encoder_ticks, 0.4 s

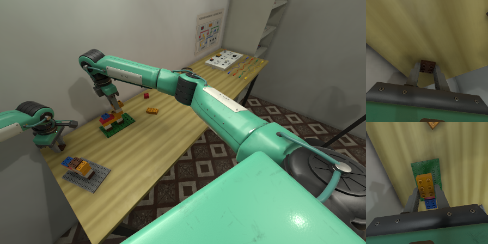R joints 82 7 -71 58 -107 100 123, 729 -16 122, 1 0 -100, -96 -27 -1, 34. L joints 91 34 -107 79 -99 80 -66, 705 271 15, 9 22 -97, -92 40 1, 31. Torso joints 519. Base. Camera 125 -40 549, 58 -35 -73, -51 -86 0
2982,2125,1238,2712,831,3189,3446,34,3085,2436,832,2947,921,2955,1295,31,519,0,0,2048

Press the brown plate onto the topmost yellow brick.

2986,2124,1239,2710,833,3194,3445,69,3089,2437,834,2948,924,2959,1294,0,519,0,0,2048
